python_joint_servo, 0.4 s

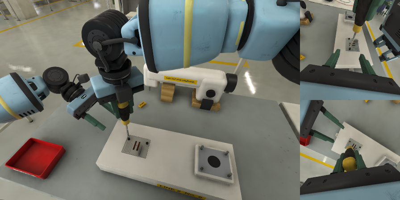R joints 132 -5 -100 82 -66 81 49, 417 109 224, 1 1 -100, 56 -83 0, 29. L joints 83 55 -69 94 132 -75 99, 447 182 138, -28 -80 -53, -95 32 1, 60. Torso joints 457. Base. Head 6 45. Camera 163 8 527, 71 7 -70, 10 -99 0
right.servo_j([2.313, -0.088, -1.752, 1.433, -1.159, 1.415, 0.864])
right.gripper.move(0.029)
left.servo_j([1.452, 0.962, -1.205, 1.649, 2.302, -1.306, 1.735])
left.gripper.move(0.060)
torso.move(0.457)
base.move(0.000, 0.000, 0.000)
head.move(0.100, 0.778)

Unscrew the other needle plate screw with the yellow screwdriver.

right.servo_j([2.231, -0.073, -1.665, 1.428, -1.252, 1.491, -0.069])
right.gripper.move(0.000)
left.servo_j([1.451, 0.961, -1.206, 1.647, 2.302, -1.306, 1.734])
